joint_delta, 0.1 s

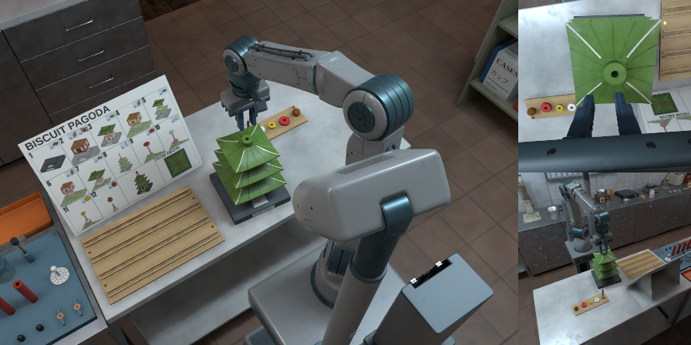R joints 51 11 62 106 -11 69 16, 474 27 260, 0 0 -100, 3 100 0, 24. Torso joints 483. Base. Camera -240 425 1195, 49 -30 -82, -53 -85 -1

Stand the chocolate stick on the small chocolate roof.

R441612458420405517481500 B500500500
